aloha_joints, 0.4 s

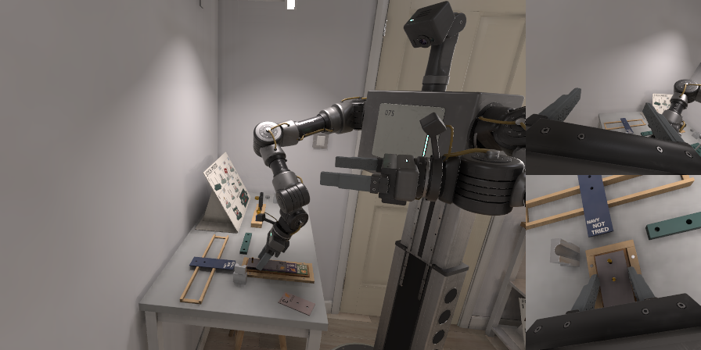R joints 78 8 -128 100 -69 -42 36, 486 -171 35, 42 -22 -88, -46 -89 0, 51. L joints 29 42 3 135 -59 -13 -94, 519 207 471, 68 -73 -7, -73 -68 1, 110. Torso joints 896. Base. Camera 813 582 593, -37 -88 -29, -93 37 5
[0.503, 0.734, 0.057, 2.364, -1.027, -0.226, -1.635, 1.00, 1.363, 0.134, -2.237, 1.741, -1.209, -0.733, 0.626, 0.46, 0.896, 0.000, 0.000, 0.000]

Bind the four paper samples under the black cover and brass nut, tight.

[0.503, 0.734, 0.057, 2.364, -1.027, -0.227, -1.635, 1.00, 1.363, 0.134, -2.237, 1.740, -1.208, -0.732, 0.625, 0.55, 0.896, 0.000, 0.000, 0.000]
